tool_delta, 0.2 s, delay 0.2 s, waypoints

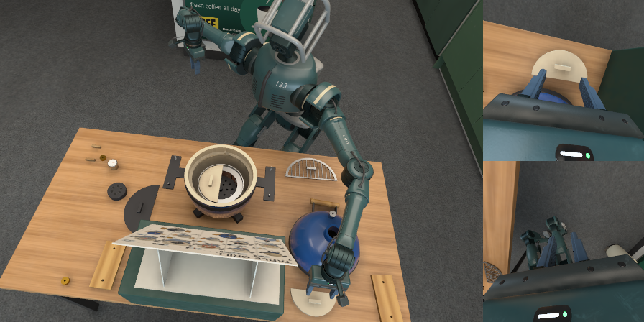R -151 879 1062, -1 100 -1, -49 0 87, 28. L 308 1023 188, -4 97 -25, -99 -1 13, 64. Base. Camera 1879, 5 83 56, 100 -5 0

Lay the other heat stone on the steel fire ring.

R500499500 L509499507500501500500 B500500500
